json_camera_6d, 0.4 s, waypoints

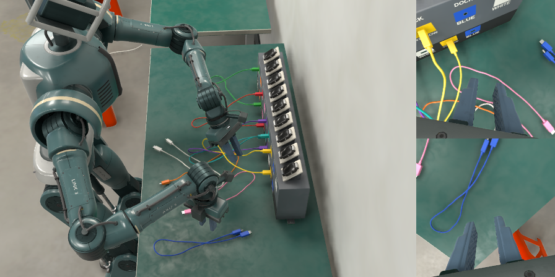R -1 230 1515, 6 65 76, 84 37 -39, 24. L 85 52 1729, 40 80 44, -59 59 -54, 21. Base. Camera 1427, -2 -69 -72
{"right": {"position": [-0.001, 0.230, 1.515], "rotation": [0.535, -0.663, 0.524, 0.843, 0.375, -0.387], "gripper": 0.024}, "left": {"position": [0.085, 0.052, 1.729], "rotation": [0.702, 0.048, -0.711, -0.592, 0.594, -0.545], "gripper": 0.021}, "base": [0.000, 0.000, 0.000]}

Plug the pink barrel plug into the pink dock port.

{"right": {"position": [-0.001, 0.229, 1.515], "rotation": [0.535, -0.663, 0.524, 0.843, 0.374, -0.387], "gripper": 0.024}, "left": {"position": [0.049, 0.071, 1.730], "rotation": [0.385, 0.248, -0.889, -0.894, 0.341, -0.292], "gripper": 0.021}, "base": [0.000, 0.000, 0.000]}
